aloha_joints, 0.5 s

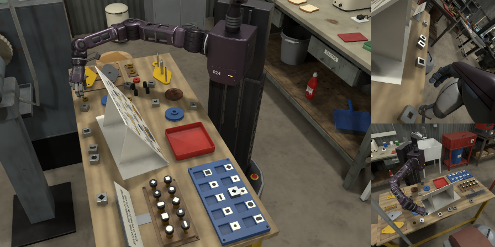R joints 108 93 -110 68 119 -63 -54, 391 -567 942, 0 0 -100, 94 35 0, 46, tips 12 10 105, 20 69 106, 5 69 106, -8 34 55, -18 33 50. Torso joints 628. Base. Camera 1349 397 1843, -69 -32 -65, -43 90 1
[1.880, 1.628, -1.920, 1.178, 2.080, -1.102, -0.945, 0.57, 0.012, 0.010, 0.105, 0.020, 0.069, 0.106, 0.005, 0.069, 0.106, -0.008, 0.034, 0.055, -0.018, 0.033, 0.050, 0.628, 0.000, 0.000, 0.000]

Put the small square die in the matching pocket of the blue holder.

[1.714, 1.583, -2.101, 1.028, 2.425, -0.925, -1.244, 0.57, 0.013, 0.010, 0.105, 0.020, 0.069, 0.106, 0.005, 0.069, 0.106, -0.008, 0.034, 0.055, -0.018, 0.033, 0.050, 0.628, 0.000, 0.000, 0.000]
